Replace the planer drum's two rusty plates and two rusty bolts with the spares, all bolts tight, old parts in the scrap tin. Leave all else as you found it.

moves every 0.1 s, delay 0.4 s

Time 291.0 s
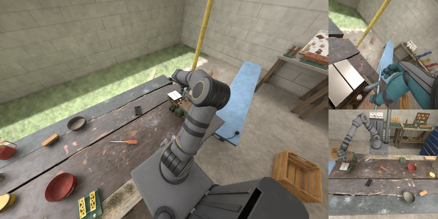C551 R537636401500600499567501574052t513507605i520572606m505572605e535556311 E462552

R504494504502418503500
R502497503501416503500e517582545
R499501502500416503500
R497503500500433504500
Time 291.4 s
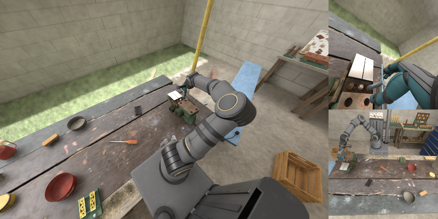C551 R536637401502600497487503599052t513507605i520572606m505572605e556567304 E462552

R497503499499459503500
R498502498499499502500
R500499499499537501500e517488469
R501497498499564500500
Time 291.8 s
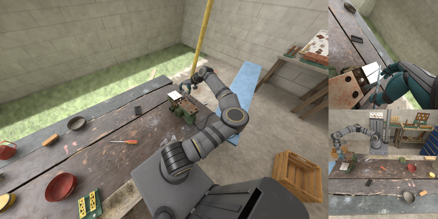C551 R537635403503600500417502556052t513507605i520572606m505572605e566592313 E462552

R501493498500577501500
R500492497501582501500
R499492496501584502500e453405468
R498494496501585501500e424404486
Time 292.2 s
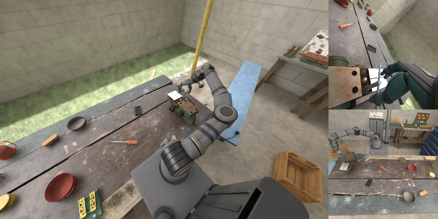C551 R536636403501600500407501537052t513507605i520572606m505572605e564596318 E462552

R499495496502585501500e409420502
R500494497503585500500e414446515
R501492499504586499500e433473526
R501491500504587498500e454497537
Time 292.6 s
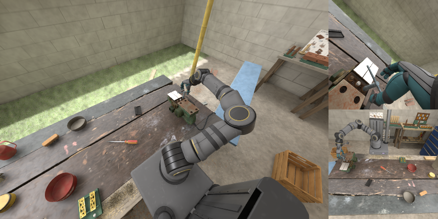C551 R536633403502600498463502593052t513507605i520572606m505572605e563576304 E462552

R500493501503587497500e469515548
R498495501502587497500e477529556
R496498500500586497500e479541561
R495501499499586498500e478551562
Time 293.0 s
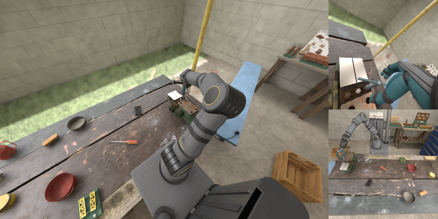C551 R536633401499600497548504588052t513507605i520572606m505572605e539556307 E462552

R495504499498584499500e477561560
R495509498498566499500
R496514498498540499500
R497514498499500499500
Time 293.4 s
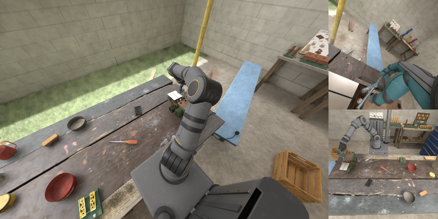C551 R537631401498600501598502517052t513507605i520572606m505572605e531562321 E462552

R499509499499463499500
R502504499500437499500e517454460
R502500498500423499500e520448448
R501499499500417499500
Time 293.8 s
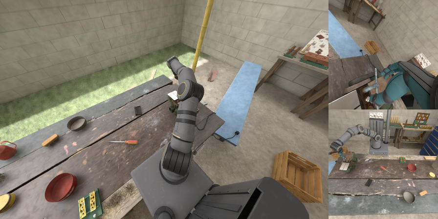C551 R536633401499600501584501446052t513507605i520572606m505572605e526577336 E462552

R500499499500415499500
R500500499499414499500e519468444
R500501499499414499500
R500501500499415500500e541498458
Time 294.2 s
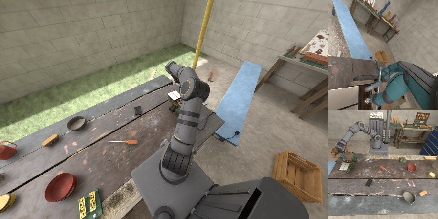C551 R536636401500600501599501490052t513507605i520572606m505572605e529567328 E462552

R500500501500417500500
R501498503502418501500e584551476
R502495505503419501500
R503493506503419502500
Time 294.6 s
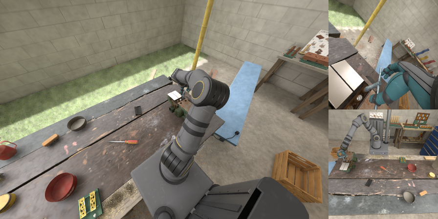C551 R537636401500600499571501571052t513507605i520572606m505572605e535556312 E462552

R503494505503418503500
R502497503501416503500e523587541
R500500502500415503500
R498502500500429503500
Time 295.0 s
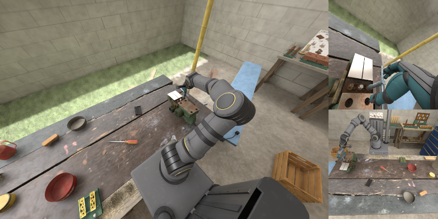C551 R536637401502600497492503600052t513507605i520572606m505572605e555566304 E462552

R497503499499453503500
hold
hold
hold
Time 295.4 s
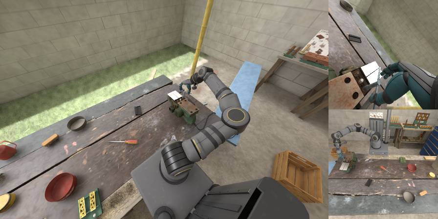C551 R537635403503600500419502559052t513507605i520572606m505572605e567591312 E462552

hold
R499500500500504500500
R500499500500524500500
R501498500500549500500e523479457
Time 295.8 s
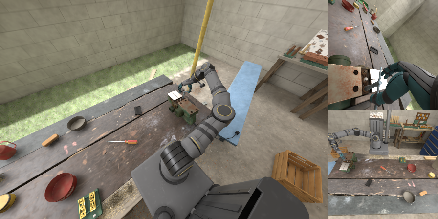C551 R536635403500600500403500523052t513507605i520572606m505572605e562597322 E462552

R501495499500569500500
R501493498501579500500e506440445
R499492497501583501500
R498493496502584501500
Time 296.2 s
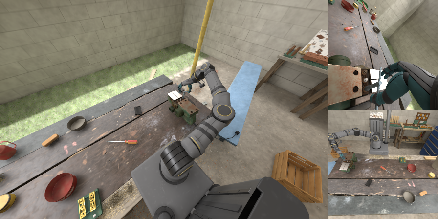C551 R536635403500600500404500527052t513507605i520572606m505572605e563597321 E462552

R498494496502584501500
R499494496502585501500e408424505
R500493498503585500500e417452517
R501491499504586499500e438480528
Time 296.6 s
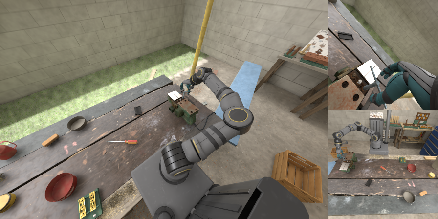C551 R537634403502600499448502585052t513507605i520572606m505572605e566582306 E462552

R501492500504586498500e458501539
R499493501503587497500e472518549
R498496500501587497500e478532557
R496498500500586497500e479543562
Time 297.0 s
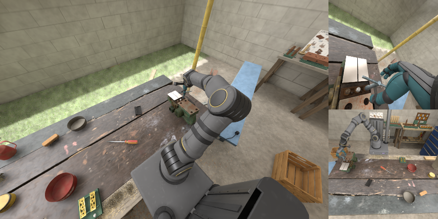C551 R536634401499600496532504595052t513507605i520572606m505572605e543557305 E462552

R495501499499586498500e477553562
R495504499498581498500e477560558
R495510498498561498500
R496514498498532499500
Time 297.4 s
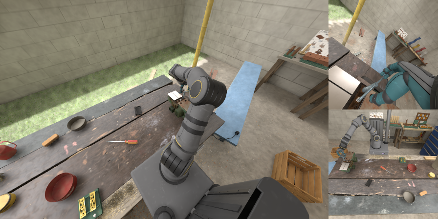C551 R537632401498600500594502535052t513507605i520572606m505572605e532559318 E462552

R498513498499492499500
R500508499500457499500
R502503499500433499500e517452457
R502500499500421499500
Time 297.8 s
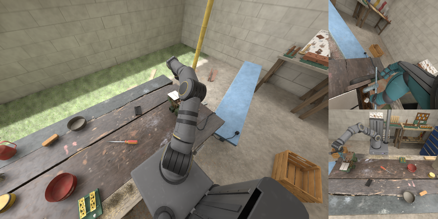C551 R536632401499600501588501453052t513507605i520572606m505572605e526575334 E462552

R501499499499417500500
R500499499499415499500e519461441
R500500499499415499500
R500500499500415500500e529484451
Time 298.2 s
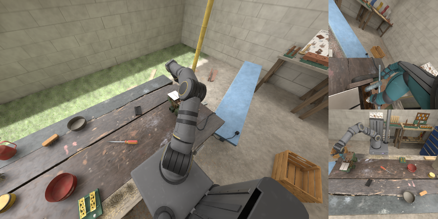C551 R536636401500600501597500474052t513507605i520572606m505572605e528570331 E462552

R500500500500416500500
R500500502501417500500e568527468
R501497504502418500500
R502495506503419501500
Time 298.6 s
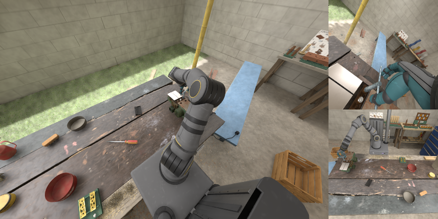C551 R537636402500600499582501557052t513507605i520572606m505572605e534558314 E462552

R504493506503418502500
R503494505502417503500
R502498503501415503500
R499501501500416503500e490563559
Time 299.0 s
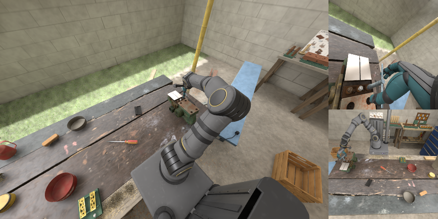C551 R536637401501600496509503600052t513507605i520572606m505572605e550561305 E462552

R497502500500434504500
hold
R498502498499500502500
R500500498499536501500
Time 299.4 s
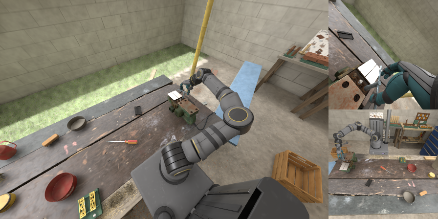C551 R536635403503600499431503572052t513507605i520572606m505572605e567587309 E462552

R502496498499563500500e520464448
R501493497500577500500e509444444
R500492497501583501500
R498493496501584501500
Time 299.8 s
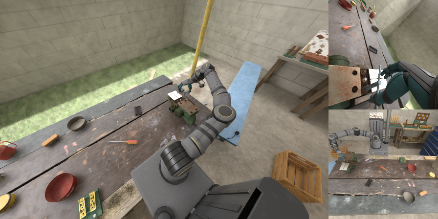C551 R536635403500600501404500527052t513507605i520572606m505572605e563597321 E462552

R498495496502585502500
R499495496502585501500e408419503
R500493498503585500500e414446515
R501491499504586499500e433474526
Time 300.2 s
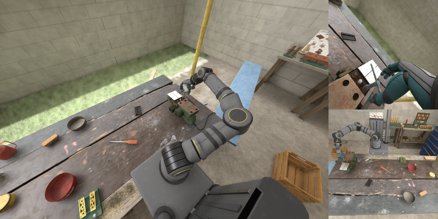C551 R537634403502600499444502583052t513507605i520572606m505572605e567583306 E462552

R501491501504586498500e454497537
R500493501503587498500e469515548
R498495501502587497500e477529556
R497498500500587498500e479541561
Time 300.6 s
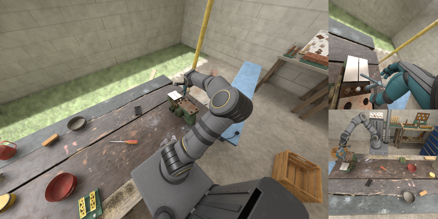C551 R536634401500600496527504596052t513507605i520572606m505572605e544558305 E462552

R495501499499586498500
R495504499498584498500
R494509498498565498500
R495514498498541498500
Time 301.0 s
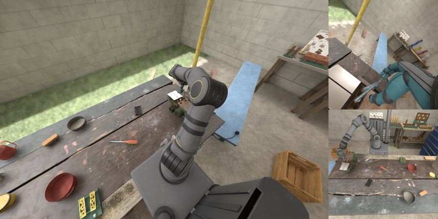C551 R537632401498600500592502539052t513507605i520572606m505572605e532559317 E462552

R496513498
hold
hold
hold
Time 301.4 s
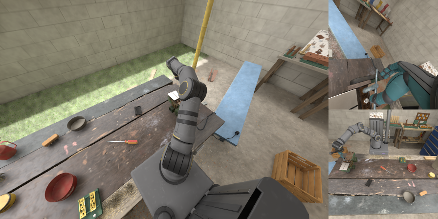C551 R536632401499600501590502456052t513507605i520572606m505572605e526574334 E462552

hold
R500500500
R500500500500499500500
R501500500500480500500e509484488
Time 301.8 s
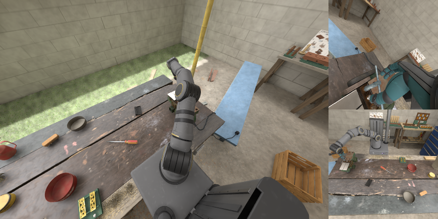C551 R535635401500600500581500441052t513507605i520572606m505572605e524579337 E462552

R502499500500456500500
R502499500500434500500
R502498499500422500500e521447447
R501499499500417500500
R501500499500416500500
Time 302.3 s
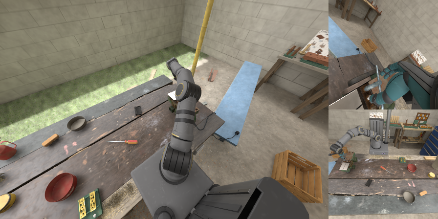C551 R536636401500600500585500448052t513507605i520572606m505572605e524578337 E462552

R500500499500415500500e519468444
R500500499500415499500
R500500500500416500500e541498458
R500500501500417500500
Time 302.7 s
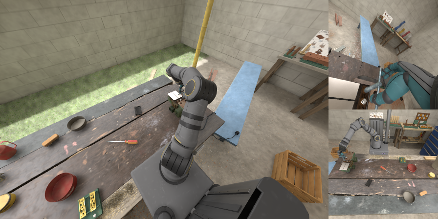C551 R537635402500600500597500523052t513507605i520572606m505572605e531564324 E462552

R501498503502418500500
R502495505503419501500e590578487
R503493506503419502500e579595502
R503494505502418503500
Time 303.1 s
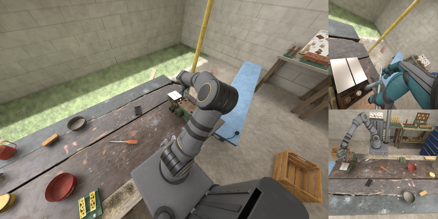C551 R536636401500600497544502590052t513507605i520572606m505572605e537556308 E462552

R503497503501416503500
R500501502500415503500
R498503500500429503500
R496503499500453503500
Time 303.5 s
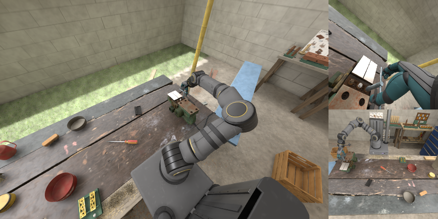C551 R536635402503600498461503592052t513507605i520572606m505572605e561573304 E462552

R498502499500491502500e497508508
R500500499500530501500
R501497498499559500500e521472452
R501493497500575501500
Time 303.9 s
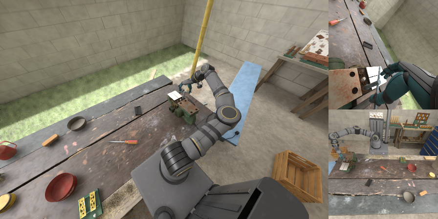C551 R536635403502600501406501535052t513507605i520572606m505572605e565594317 E462552

R500492497501582501500
R499492497501584502500
R498494496501585502500e429403483
R499495496502585501500e410416499
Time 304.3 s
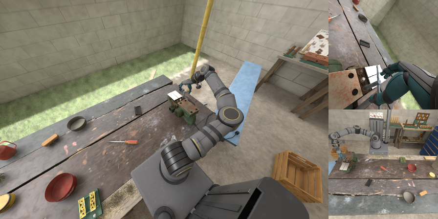C551 R537635403502600500418502558052t513507605i520572606m505572605e566594315 E462552

R499494497502585500500e412441513
R501492499503586499500e428468524
R501491500504586498500e450493535
R500492501504586497500e467511545
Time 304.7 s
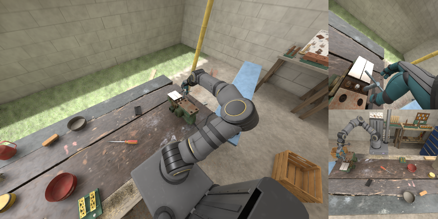C551 R536633402501600497491503600052t513507605i520572606m505572605e559569303 E462552

R498495500502586497500e476526554
R497498500501586498500e479538560
R496501499499586498500
R495503499499586498500
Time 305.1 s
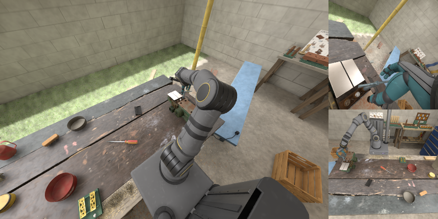C551 R537632401498600498571503570052t513507605i520572606m505572605e536555309 E462552

R494508498498570498500
R495513498498546498500
R497513498498508499500e499512509
R500509499499470499500e511481484
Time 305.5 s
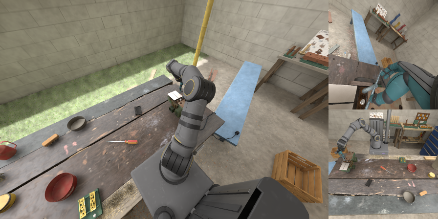C551 R537631401498600501599502489052t513507605i520572606m505572605e530564324 E462552

R501504499500441500500e518458463
R501501499500425500500e520449450
R501500499500418500500
R501500499500416499500
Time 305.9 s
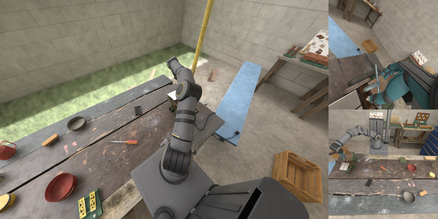C551 R536635401500600500585500447052t513507605i520572606m505572605e525577336 E462552

R500500499500415499500e518466443
R500500499500414499500
R500501500499415500500e537494457
R500500501500416500500
